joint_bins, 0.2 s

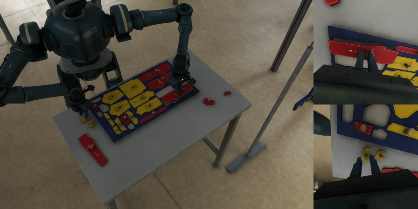R joints 91 32 -108 126 -100 75 141, 318 -87 844, 0 1 -100, 73 69 1, 23. L joints 63 89 -76 117 84 -78 44, 340 415 856, 0 0 -100, 26 -97 0, 12. Torso joints 357. Base. Camera 1199 -18 1998, -57 21 -80, 34 94 0

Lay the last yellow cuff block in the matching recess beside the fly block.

123 126 125 125 122 125 128 54 124 126 125 125 125 132 124 1 128 128 128 128
